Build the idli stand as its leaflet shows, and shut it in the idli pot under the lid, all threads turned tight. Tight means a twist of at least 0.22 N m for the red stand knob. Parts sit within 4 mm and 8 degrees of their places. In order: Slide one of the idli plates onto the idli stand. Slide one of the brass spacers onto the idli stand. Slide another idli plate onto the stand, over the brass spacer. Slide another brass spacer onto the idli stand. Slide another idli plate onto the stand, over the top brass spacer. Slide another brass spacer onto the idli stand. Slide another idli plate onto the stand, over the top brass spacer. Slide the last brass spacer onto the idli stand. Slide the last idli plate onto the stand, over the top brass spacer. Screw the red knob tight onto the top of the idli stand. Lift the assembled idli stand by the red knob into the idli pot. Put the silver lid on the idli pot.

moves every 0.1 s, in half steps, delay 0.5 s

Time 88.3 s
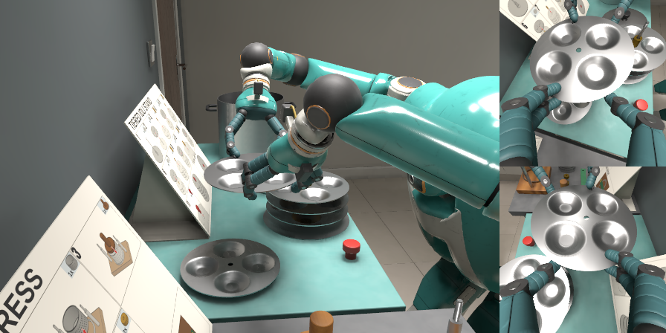C522 R502573459496574433401489494064t500459645i512540647m488540647e533547565 L513573416474575561595510529064t500541646i512460647m488460646e590553345

R555500564500492498500 L561502572502496500500
R550504559500492500500 L554506566502498499500
R539506544 L540506550m500500501e480486516
R529504527 L527504533
R516502512 L512502517
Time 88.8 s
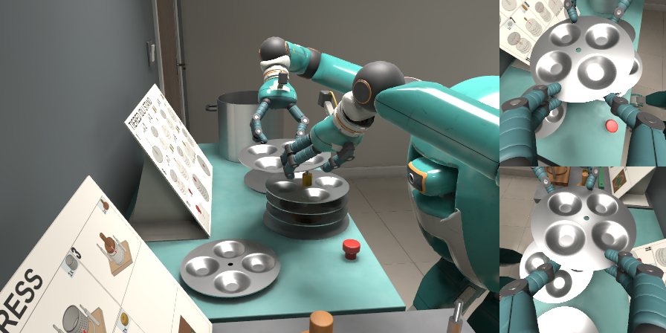C522 R517572478501574433402489486064t500459645i512540647m488540647e546545583 L530573436469575559593510536064t500541646i512461647m488460646e592548344

Ri500500499 L503500507
hold
Lm500501500
R502500499i500499500m500499500 L500500502
R503510497t500501499 L500510500m500501499
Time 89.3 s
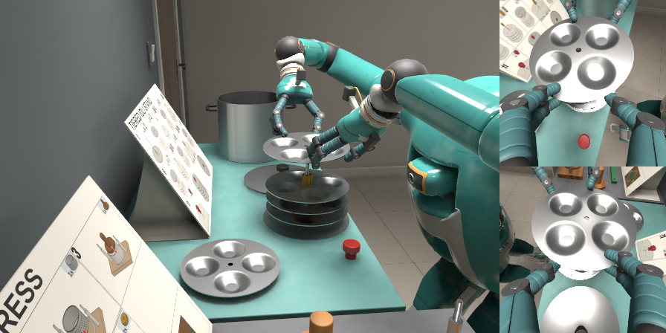C522 R528573492504574433402489482064t500459646i512540647m488540647e562543595 L542574450467575558591510539064t500541646i512460647m488460647e588545348

R503520495 L500520500
R503522495 L500520500
R503518497 L500516500
R503516497 L500516500
R501514496i500499501 L500514502
